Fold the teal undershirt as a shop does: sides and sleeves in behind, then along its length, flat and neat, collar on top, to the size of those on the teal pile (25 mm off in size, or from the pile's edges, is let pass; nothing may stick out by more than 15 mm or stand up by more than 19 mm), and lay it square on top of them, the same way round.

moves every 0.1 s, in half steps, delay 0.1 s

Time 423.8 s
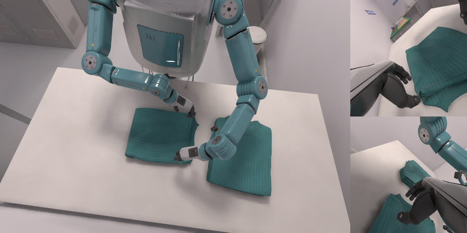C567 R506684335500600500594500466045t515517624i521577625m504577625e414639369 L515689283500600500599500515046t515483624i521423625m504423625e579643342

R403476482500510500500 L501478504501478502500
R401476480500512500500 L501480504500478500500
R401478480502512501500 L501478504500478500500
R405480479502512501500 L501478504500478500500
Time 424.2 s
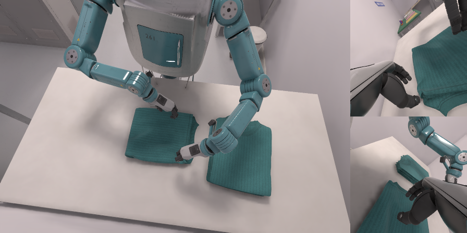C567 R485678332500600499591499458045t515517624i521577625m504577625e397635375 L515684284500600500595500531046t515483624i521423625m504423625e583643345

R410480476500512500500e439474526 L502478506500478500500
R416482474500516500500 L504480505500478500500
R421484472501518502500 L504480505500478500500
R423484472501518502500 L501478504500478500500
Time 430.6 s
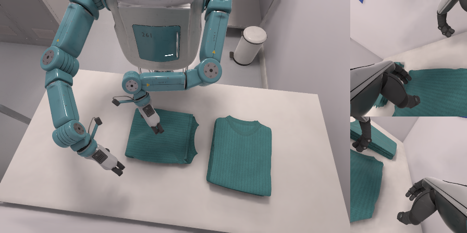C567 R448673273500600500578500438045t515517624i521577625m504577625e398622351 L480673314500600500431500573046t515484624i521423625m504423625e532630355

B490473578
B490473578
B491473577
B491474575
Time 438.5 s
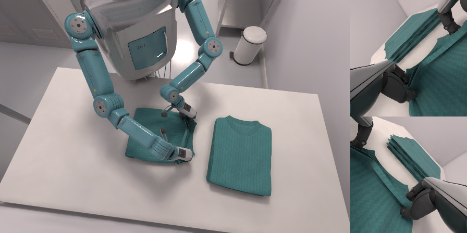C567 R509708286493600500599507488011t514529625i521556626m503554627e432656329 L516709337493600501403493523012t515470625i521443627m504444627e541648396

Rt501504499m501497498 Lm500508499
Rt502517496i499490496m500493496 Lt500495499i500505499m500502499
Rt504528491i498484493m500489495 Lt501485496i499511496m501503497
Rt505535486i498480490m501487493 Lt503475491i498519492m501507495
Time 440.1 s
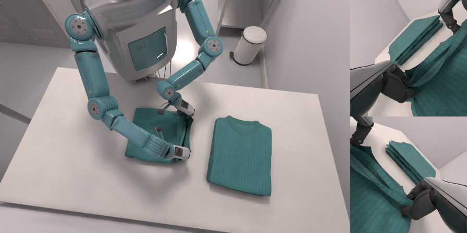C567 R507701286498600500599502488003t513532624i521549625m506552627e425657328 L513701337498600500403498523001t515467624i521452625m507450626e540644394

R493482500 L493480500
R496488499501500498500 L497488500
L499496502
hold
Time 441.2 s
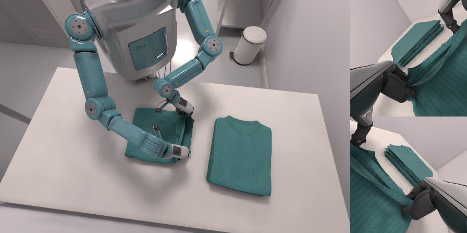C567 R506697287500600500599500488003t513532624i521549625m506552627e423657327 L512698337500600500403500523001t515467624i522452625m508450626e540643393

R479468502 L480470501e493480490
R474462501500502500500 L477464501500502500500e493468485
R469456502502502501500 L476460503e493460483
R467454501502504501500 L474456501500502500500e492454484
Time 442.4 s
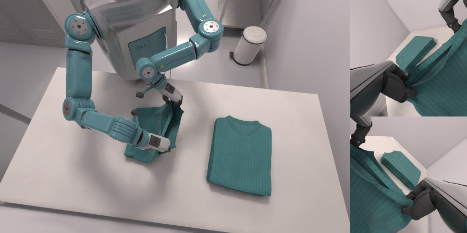C567 R485668289500600500597500476003t513532624i521549625m506552627e403650322 L497669338500600500405500532001t516467624i522452625m508450626e533614386

R470464501500508500500 L482462497502508501500e488460499
R473470500502506501500 L485466497502506501500e492462501
R477474501500506500500 L488470499500504500500e492468501
R482480502500504500500 L491478499500504500500e494482501
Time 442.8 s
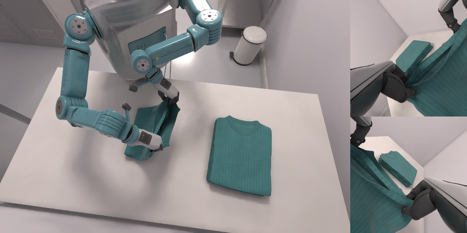C567 R478661289500600500596500471003t513532624i521549625m506552627e399648321 L493662338500600500407500537001t516467624i522452625m508450626e530606386

R486482500500504500500 L491482499500504500500e496484502
R492490501 L496490499e497492500
R497498500
hold
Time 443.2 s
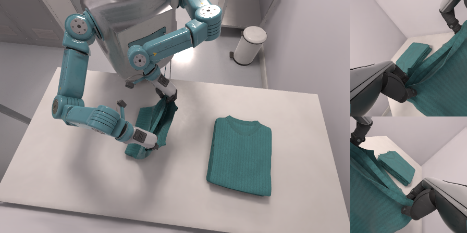C567 R476658289500600499595500469003t513532624i521549625m506552627e397647321 L492658337500600500408500539001t516467624i522452625m508450626e530604386

hold
hold
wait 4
R500498500 L500498500
R500490500e497488500 L500490500e502506501
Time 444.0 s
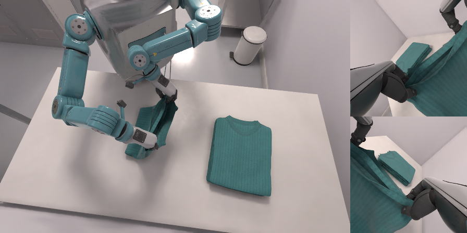C567 R476658289500600499595500469003t513532624i521549625m506552627e397647321 L492659337500600500408500539001t516467624i522452625m508450626e530604386

R499478502e498474503 L499478502e502508501
R499464502e498462506 L499464502498500499500e499500504
R499452502e503456507 L499454502e497488508
R500446500e505452506 L500448500e494474508
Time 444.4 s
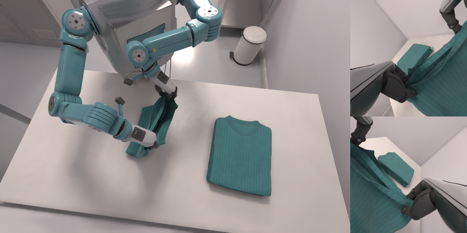C567 R476651289500600499595500469003t513532624i521549625m506552627e397639322 L492651338500600500408500539001t516467624i522452625m508450626e529604387

R500450500e503454507 L500450500e496466509
R500456500e503456507 L499456502e496464509
R500458500e501458508 L500458500e496464509
R500460500e501458508 L500460500e496462509
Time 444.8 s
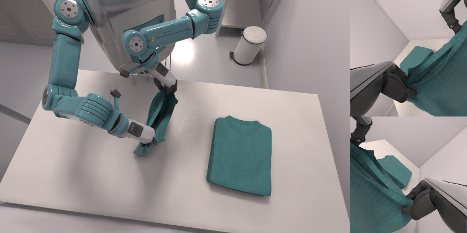C567 R476642289500600500595500469003t513532624i521549625m506552627e398632323 L492642338500600500408500539001t516467624i522452625m508450626e528598388

R500458500e500456507 L500458500e494462508
R500460500e500456507 L500458500e495464507
R501460498e503458507 L500460500e497464508
R500460500e503460507 L500460500e497464508
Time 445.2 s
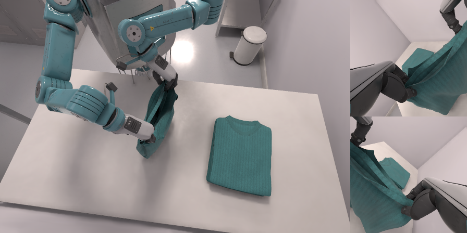C567 R476633289500600500595500469003t513532624i521549625m506552627e399622324 L492633338500600500408500539001t516467624i522452625m508450626e527590390

R500460500e503460507 L501460498e495464507
R501464498e501460508 L500464500e495466507
R501474498e500466507 L500474500e498472506
Re499484504 Le499484504
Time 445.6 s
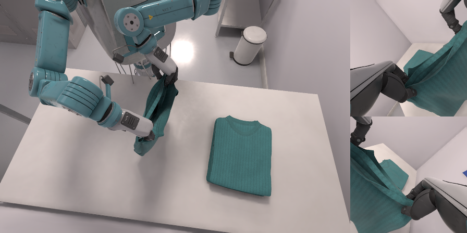C567 R476625289500600499595500469003t513532624i521549625m506552627e399612326 L492625338500600500408500539001t516467624i522452625m508450626e526581391

hold
hold
hold
hold
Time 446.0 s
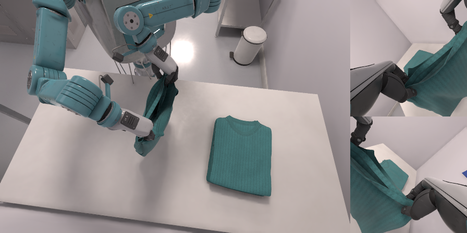C567 R476625289500600500595500469003t513532624i521549625m506552627e399612326 L492625337500600500408500539001t516467624i522452625m508450626e526581391

hold
hold
hold
hold
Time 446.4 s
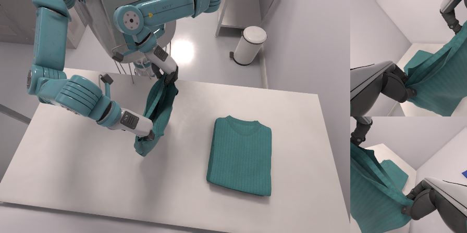C567 R476625289500600500595500469003t513532624i521549625m506552627e399612326 L492625337500600500408500539001t516467624i522452625m508450626e526581391

hold
L500500500502500501500
hold
hold
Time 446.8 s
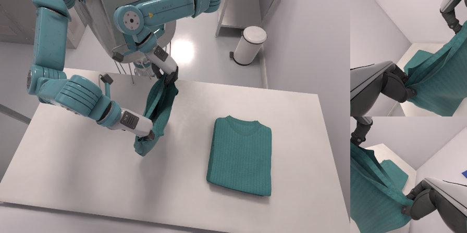C567 R476625289500600500595500469003t513532624i521549625m506552627e399612326 L492625337500600501408500539001t516467624i522452625m508450626e526581391

hold
hold
hold
hold
hold
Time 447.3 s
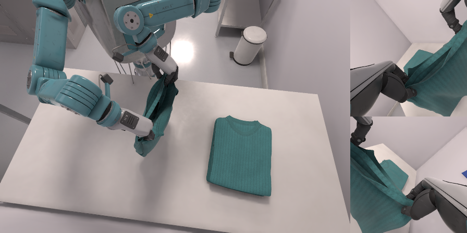C567 R476625289500600500595500469003t513532624i521549625m506552627e399612326 L492625337500600501408500539001t516467624i522452625m508450626e526581391

hold
hold
hold
R505498503501504498500 L508498503500504500500
R510496507501506498500 L518496506499508502500e527488510
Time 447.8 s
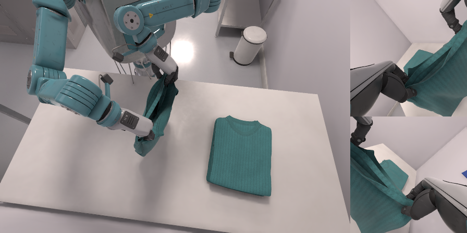C567 R476625289500600500595500469003t513532624i521549625m506552627e399612327 L492625337500600501408500539001t516467624i522452625m508450626e527581392

R515496510500508500500 L527494507499510502500e532472513
R517494510500508500500 L533494506500508500500e531464515
R520494514500510500500 L534494507500508500500e534468517
R521494515500512500500 L539494508502510501500e541470522
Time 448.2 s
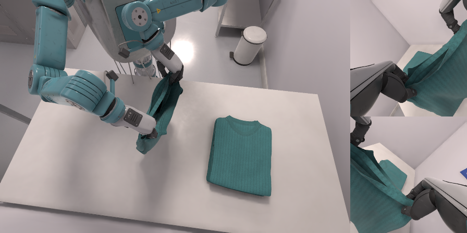C567 R479624291500600500593500463003t512532624i521549625m506553627e402612327 L498624339500600500411500545001t516467624i522452625m508450626e534575395

R524492517500512500500 L546492508502512501500e544466524
R526490519500512500500 L549490510500512500500e545474530
R528490520500514500500 L551490511500514500500e548486532
R531492522500514500500 L554492511500514500500e551490536
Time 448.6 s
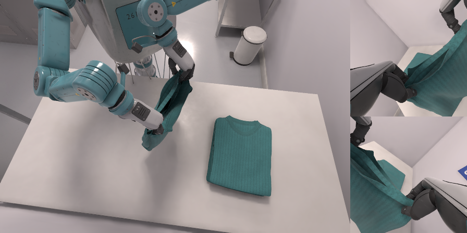C567 R484622294500600500590500456003t512532624i521549625m506553627e405612326 L506622340499600500414499552001t516467624i522452625m508450626e541570399

R533492523500514500500 L557492509500514500500e549492538
R534490524500516500500 L559490510502516501500
R533488526500516500500 L559490510502516501500
R535490527500516500500 L559492510500516500500
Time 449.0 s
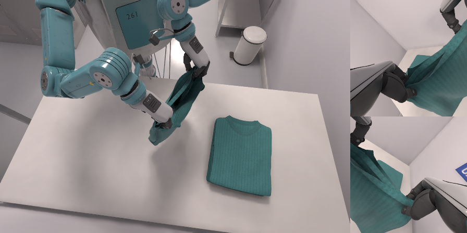C567 R491620300500600500583500445003t512532624i521549625m506553627e413611327 L520620342499600500422499562001t516467624i522452625m508450626e555568409

R535490527500516500500 L559490510500516500500
R536490528500518500500 L560490508500516500500
R536490528500516500500 L557490509500516500500
R535490527500516500500 L556490508500516500500
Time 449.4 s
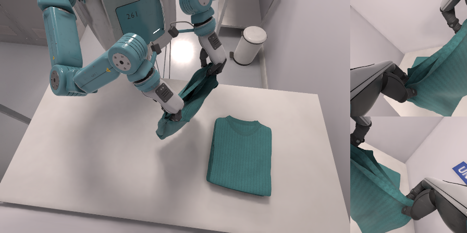C567 R499618305500600500576500435003t511533624i521549625m506553627e421610328 L532619344499600500430499571001t516467624i522452625m508450626e564569419

R533490526500516500500 L554490507500516500500
R531490525500516500500 L553492505500514500500
R531492525500514500500 L550492506500514500500
R531490522500512500500 L547492506500514500500
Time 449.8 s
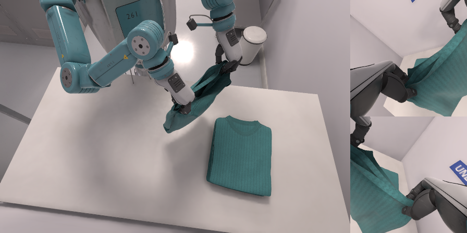C567 R506616311500600500567500426003t511533624i521548625m506553627e430608330 L544617345499600500438499579001t516467624i522452625m508450626e570570427

R527492521500512500500 L543492506500512500500
R525494520500512500500 L538494505500510500500
R522494518500510500500e524486507 L532494503500508500500
R520494517500508500500e518480503 L529494504500508500500
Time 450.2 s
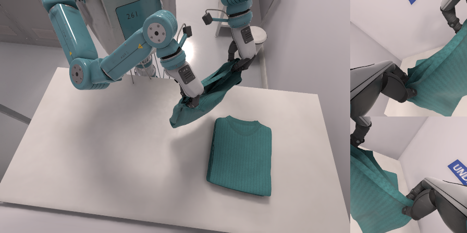C567 R512615315500600500561500420003t510533624i521548625m506553627e437606332 L553615346500600501445499584001t516467624i522452625m508450626e573571433

R517494514500506500500e514482500 L525496503500508500500
R513496509500506500500e510484500 L519496501500506500500
R508498506 L512498501
hold
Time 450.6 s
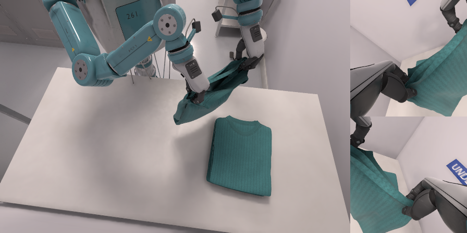C567 R515614317500600500557500418003t510533624i521548625m506553627e439603332 L557615346500600501449499586001t516467624i522452625m508450626e574571435

hold
hold
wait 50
B501502498
B503509493
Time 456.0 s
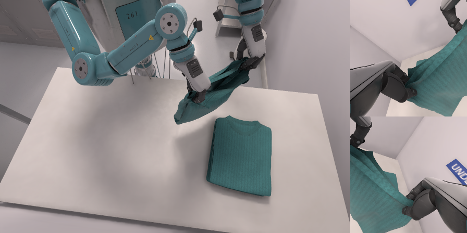C567 R516614318500600500557500418003t510533624i521548625m506553627e439603332 L558614346500600501449499586001t516467624i522452625m508450626e574571435

B507517486
R504500501 B510526479
B513533473
B517540467
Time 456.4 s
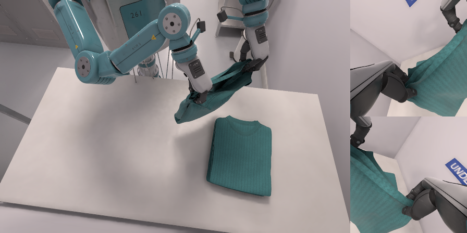C567 R518614317501600500553500415003t510533624i521548625m506553627e444603335 L562614343500600501453499589000t516467624i522452625m508450626e585571430

B520546462
B522552458
B523556454
B525559451
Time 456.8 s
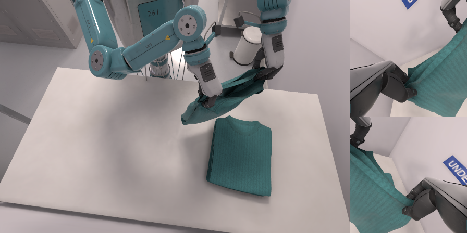C567 R525614313501600500543500410003t510533624i521548625m506553627e451603339 L571614335500600501463499593000t516467624i522452625m508450626e600571421

B527561449
B528562448
B527563447
B526562448
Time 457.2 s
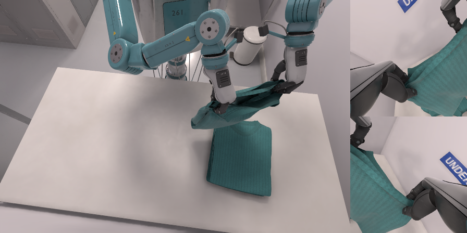C567 R535614307501600500527500404002t509533624i521548625m506553627e468603346 L584614321500600501480499598000t516467624i522452625m508450626e631571397

B526560450
B525556453
B522552457
B520547461
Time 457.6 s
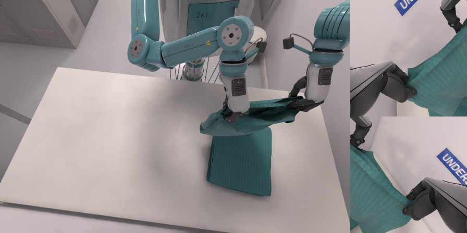C567 R542614300500600500512500401002t509533624i520547624m507553627e482603349 L593615306500600501495499600000t516467624i522452625m508450626e650571375

B517541466
B514534471
B511527478
B508519484
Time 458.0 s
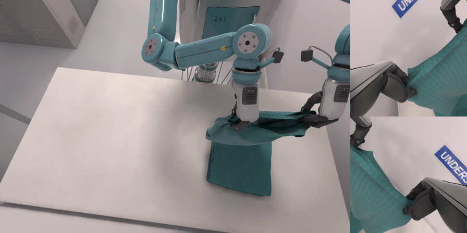C567 R546614296500600500503500400002t508533623i520547624m507553627e489603349 L597615297500600501504499600000t517467624i522452625m508450626e658571363

Rt510531488 B504511491
hold
B500501500
Ri498482491m499484492 B500501499
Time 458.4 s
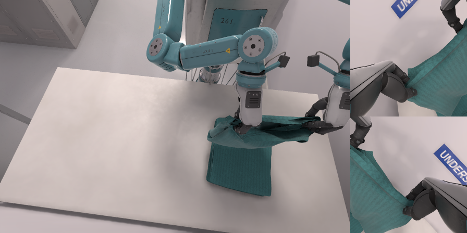C567 R547614294500600500500500400002t508533624i520547624m507553627e492603349 L598614294500600501507499600000t517467624i522452625m508450626e662571358

B501502498
Rt510531487 B501504497
Rt511533487i497481490m505484492 B502505497
B502505496
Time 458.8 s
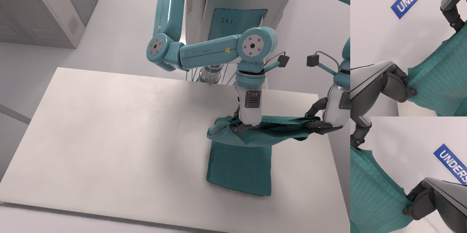C567 R547614294500600500499500400002t508533624i521547625m501552627e493603349 L598615293500600501508499600000t517467624i522452625m508450626e662571356

B502506495
Rt511534487 B502506495
B503507494
B503508494
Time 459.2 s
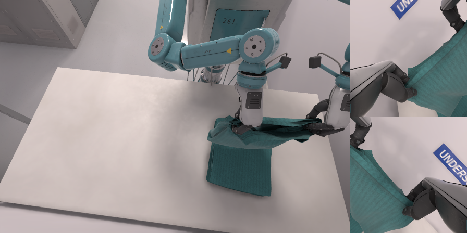C567 R548614293500600500498500400002t508533624i521546624m501552627e494603349 L599614292500600501509499600000t517467624i522452625m508450626e664571354

Rt510534486 B503508493
B503508493
B504509493
B504509493
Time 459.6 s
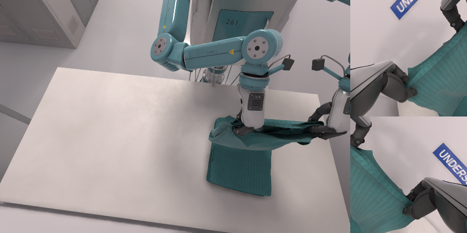C567 R548614292500600500496500400001t508533624i521546624m501552628e495603349 L599614290500600501511499599000t517467624i522452625m508450626e665571351

B504510492
B503510492
B503510492
B504510492
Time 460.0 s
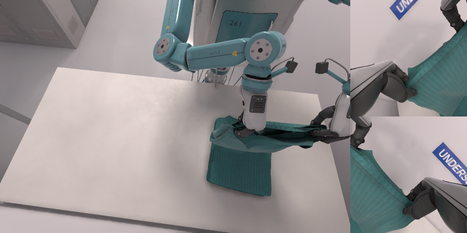C567 R550614290500600500493500400001t508533624i521546624m501552628e498603349 L600615287500600501514499599000t517467624i522452625m508450626e668571346

B504510492
B504509492
B504509492
B504509492
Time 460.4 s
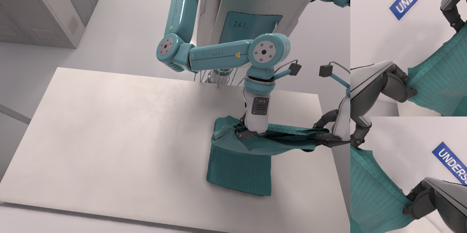C567 R550614289500600500491500400001t508533624i521546624m501552628e500603349 L601615284500600501516499599000t517467624i522452625m508450626e670571341

B503509493
B503509493
B503508493
B503508494
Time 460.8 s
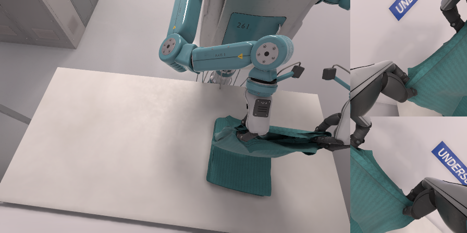C567 R551614288500600500489500401001t508533624i521546624m501552628e502603349 L602614282500600501518499598000t517467624i522452625m508450626e672571338

B503507495
B503506495
B502506495
B502505496
